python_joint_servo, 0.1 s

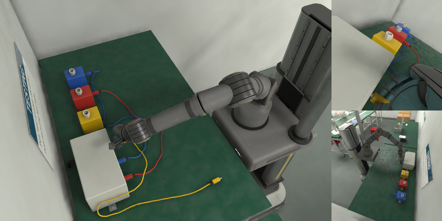R joints -33 47 -43 83 -11 47 107, 592 -73 49, 27 0 -96, -1 -100 0, 11, tips 11 27 105, 18 50 105, 3 51 106. Torso joints 461. Base. Camera 652 538 940, -25 -59 -77, -92 40 -1
arm.servo_j([-0.578, 0.817, -0.745, 1.457, -0.194, 0.823, 1.859])
arm.gripper.move(0.011)
arm.move_thumb(0.011, 0.027, 0.105)
arm.move_index(0.018, 0.050, 0.105)
arm.move_middle(0.003, 0.051, 0.106)
torso.move(0.461)
base.move(0.000, 0.000, 0.000)

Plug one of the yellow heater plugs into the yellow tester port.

arm.servo_j([-0.582, 0.812, -0.748, 1.461, -0.196, 0.824, 1.859])
arm.gripper.move(0.014)
arm.move_thumb(0.012, 0.025, 0.105)
arm.move_index(0.018, 0.052, 0.105)
arm.move_middle(0.003, 0.054, 0.106)
